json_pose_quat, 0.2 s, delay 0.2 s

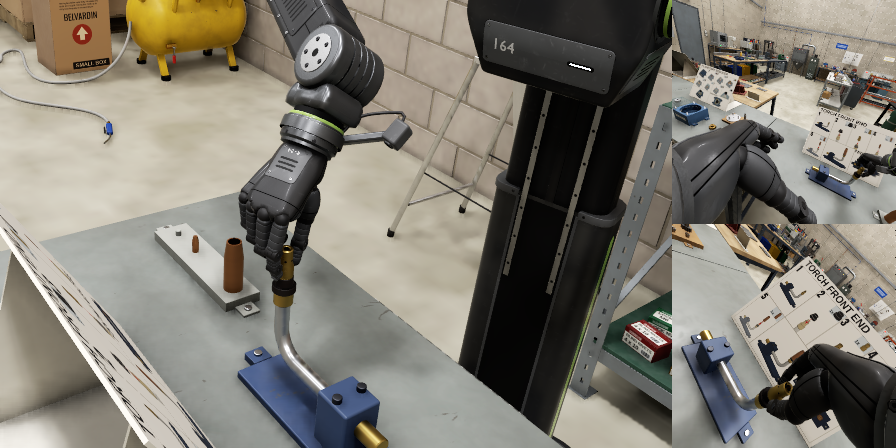R 645 -22 158, -1 0 -100, 99 11 -1, 11, tips 13 23 105, 14 55 105, 6 38 58, -8 34 53, -18 34 48. L 399 313 401, 32 -71 -63, -89 -45 6, 81, tips 13 10 103, 18 -89 104, 3 -89 105, -11 -90 102, -24 -88 86. Base. Camera 1141 381 570, -71 -50 -49, -61 79 9
{"right": {"position": [0.645, -0.022, 0.158], "rotation": [0.001, -0.666, -0.746, 0.003], "gripper": 0.011, "thumb": [0.013, 0.023, 0.105], "index": [0.014, 0.055, 0.105], "middle": [0.006, 0.038, 0.058], "ring": [-0.008, 0.034, 0.053], "little": [-0.018, 0.034, 0.048]}, "left": {"position": [0.399, 0.313, 0.401], "rotation": [0.246, 0.776, -0.462, 0.351], "gripper": 0.081, "thumb": [0.013, 0.010, 0.103], "index": [0.018, -0.089, 0.104], "middle": [0.003, -0.089, 0.105], "ring": [-0.011, -0.090, 0.102], "little": [-0.024, -0.088, 0.086]}, "base": [0.000, 0.000, 0.000]}

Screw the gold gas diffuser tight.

{"right": {"gripper": 0.000, "thumb": [0.005, 0.035, 0.104], "index": [0.023, 0.044, 0.104], "middle": [0.006, 0.038, 0.057], "ring": [-0.008, 0.034, 0.052]}}
